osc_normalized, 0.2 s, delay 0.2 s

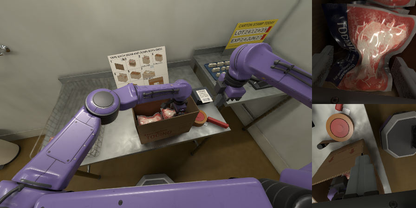R 403 -289 327, 0 0 -100, -100 0 0, 0. L 484 -148 127, 0 0 -100, 98 20 0, 94. Base. Head -4 54. Camera 123 -6 732, 58 -4 -81, -7 -100 0

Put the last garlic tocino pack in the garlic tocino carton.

[0.000, 0.000, 0.000, 0.000, 0.000, 0.000, 1.00, -0.005, 0.027, 0.348, 0.000, 0.000, 0.000, -1.00, 0.000, 0.000, 0.000, 0.000, 0.000]
